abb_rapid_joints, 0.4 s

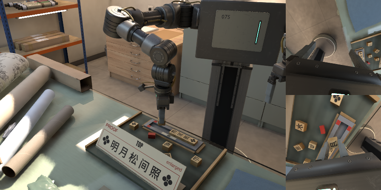R joints 96 36 -113 117 -71 -5 60, 455 -250 90, 1 0 -100, -95 -33 -1, 29. L joints 131 20 -127 125 -52 21 -136, 431 172 254, 0 0 -100, 58 -82 -1, 110. Torso joints 687. Camera 1316 -33 678, -83 -29 -48, -33 94 0
T_ROB_R: MoveAbsJ [96.1,36.1,-112.8,116.8,-70.6,-4.6,60.0], vmax, fine, tool0;
T_ROB_R: g_MoveTo 28.8;
T_ROB_L: MoveAbsJ [131.2,20.5,-127.0,125.3,-52.2,20.7,-135.9], vmax, fine, tool0;
T_ROB_L: g_MoveTo 110.0;
Set_torso [687.3];

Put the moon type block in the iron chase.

T_ROB_R: MoveAbsJ [95.6,33.2,-112.4,117.1,-70.8,-4.5,99.4], vmax, fine, tool0;
T_ROB_R: g_MoveTo 19.9;
T_ROB_L: MoveAbsJ [131.3,20.5,-127.0,125.2,-52.2,20.8,-135.9], vmax, fine, tool0;
